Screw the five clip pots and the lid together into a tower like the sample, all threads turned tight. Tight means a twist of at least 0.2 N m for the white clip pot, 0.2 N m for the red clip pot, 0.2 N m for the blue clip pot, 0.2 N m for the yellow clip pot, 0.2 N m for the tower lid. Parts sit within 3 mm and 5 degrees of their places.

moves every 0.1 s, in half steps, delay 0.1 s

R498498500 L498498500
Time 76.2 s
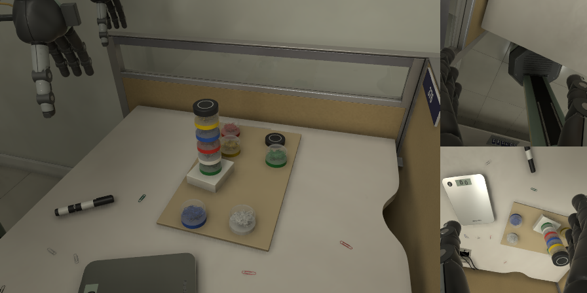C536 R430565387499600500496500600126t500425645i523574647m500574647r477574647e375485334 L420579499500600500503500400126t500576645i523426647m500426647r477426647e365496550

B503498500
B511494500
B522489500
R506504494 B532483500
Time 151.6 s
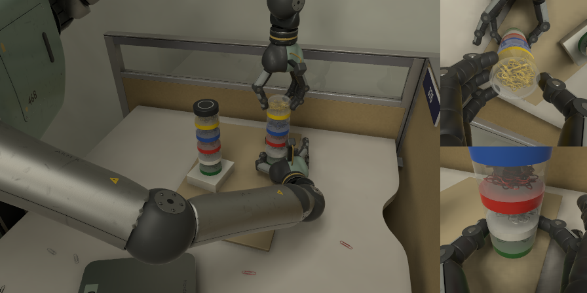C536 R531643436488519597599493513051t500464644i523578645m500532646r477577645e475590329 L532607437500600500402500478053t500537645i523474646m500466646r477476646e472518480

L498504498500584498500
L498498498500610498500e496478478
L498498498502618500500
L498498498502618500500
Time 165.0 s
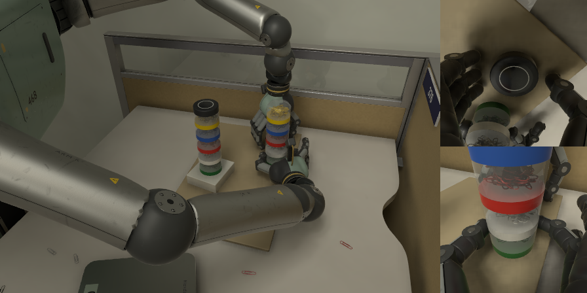C536 R531643436488519597599493514051t500464644i523578645m500532646r477577645e475590329 L533647458500600500598500522076t500548645i523454647m500454647r477454647e475544494

Li500505500m500505500r500505500
Lt500496500i500505500m500505500r500505500
Lt500496500i500505500m500505500r500505500
Lt500496500i500505500m500505500r500505500
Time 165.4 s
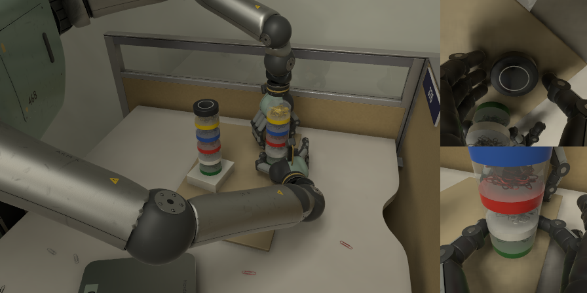C536 R531643436488519597599493514051t500464644i523578645m500532646r477577645e475590329 L533647458500600500598500522065t500543645i523460647m500460647r477461647e475544494

Lt500495500i500505500m500505500r500505500
Lt500495500i500505500m500505500r500505500
Lt500495500i500505500m500505500r500505500
Lt500495500i500505500m500505500r500505500
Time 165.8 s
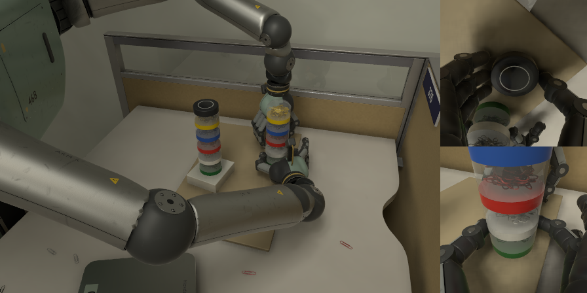C536 R531643436488519597599493514051t500464644i523578645m500532646r477577645e475590329 L533647458500600500598500522057t500539645i523464647m500465647r477466647e475544494

Lt500500499i500506500m500500499r500505500
Li500506500r500505500
Lt500501500i500506500r500505500
Li500506499r500505500
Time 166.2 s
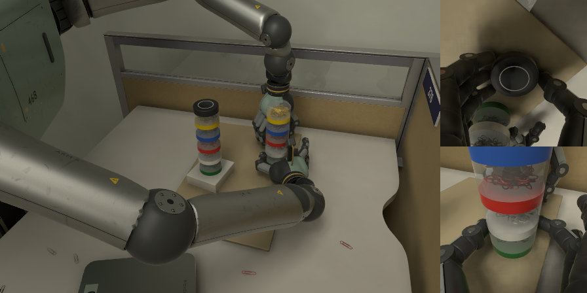C536 R531643436488519597599493514051t500464644i523578645m500532646r477577645e475590329 L533647458500600500598500522056t500539645i523471647m500465646r477472647e475544494

Li500506499r500505500
Li500506500m500499501r500505500
Li500501500r500505500
Lt500495499m500501500r500501499
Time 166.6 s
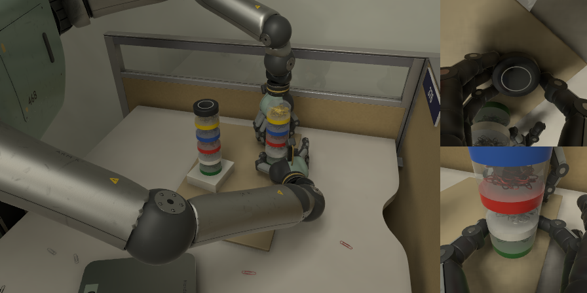C536 R531643436488519597599493514051t500464644i523578645m500532646r477577645e475590329 L533647458500600500598500522057t500540645i523475647m500465646r477476647e475544494

Lt500489499i500503499m500505500r500503499
Lt500484497i500507498m500508499r500505498
Li500508498r500508498
L498488500t500485497i500510498m500508499r500510498
